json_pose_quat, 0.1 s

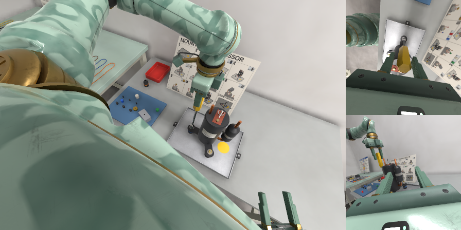R 293 -162 215, 68 69 25, 71 -70 1, 60. L 368 181 296, 0 0 -100, 96 27 0, 45. Base. Head 44 59. Camera 94 47 665, 37 36 -86, 69 -72 0
{"right": {"position": [0.293, -0.162, 0.215], "rotation": [0.304, -0.563, -0.238, -0.731], "gripper": 0.060}, "left": {"position": [0.368, 0.181, 0.296], "rotation": [0.002, -0.603, -0.798, 0.001], "gripper": 0.045}, "base": [0.000, 0.000, 0.000], "head": [0.768, 1.030]}

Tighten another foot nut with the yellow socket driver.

{"left": {"rotation": [0.002, -0.396, -0.918, 0.001]}, "head": [0.766, 1.029]}
